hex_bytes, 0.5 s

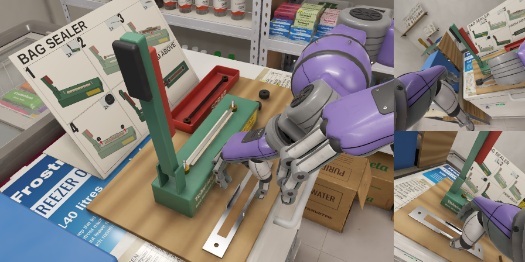R 54 496 412, 0 100 0, -87 0 50, 52, tips 15 13 124, 23 80 126, 7 80 125, -10 40 66. L 139 283 239, 0 100 0, 99 0 -13, 96, tips 15 12 123, 21 -106 124, 4 -106 125, -13 -107 122. Camera 556, -4 66 75, 100 6 0

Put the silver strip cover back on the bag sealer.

8028029A87FE7FF7E58827FF8398007F97D78018007DF801800800800800800800800800800000800800800800800800800800800800800800
